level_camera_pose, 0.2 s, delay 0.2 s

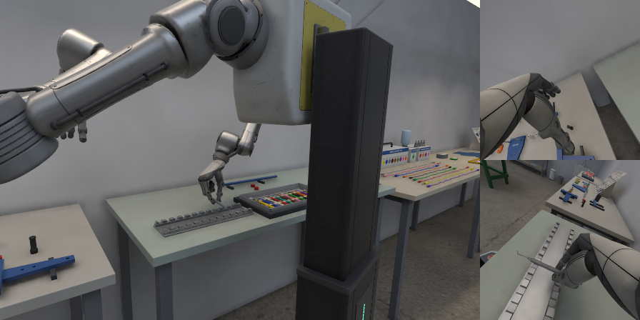R -85 347 1048, 22 97 -14, -84 11 -54, 0, tips 17 40 135, 17 62 136, 7 48 73, -10 45 64. L -439 87 787, 0 100 0, 77 0 -64, 104, tips 9 10 133, 25 -112 135, 6 -113 135, -11 -113 131. Base. Camera 1261, 0 18 98, 100 -2 0
R479587512522597486416511446000t500500500i500500500m500500500r500500500 L390522447500600500577500436104t500500500i500500500m500500500r500500500 B500500500

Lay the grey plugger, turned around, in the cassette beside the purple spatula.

R492584520515596477402510481000t500506498i501494498r500500501 L391522447500600500577500436104
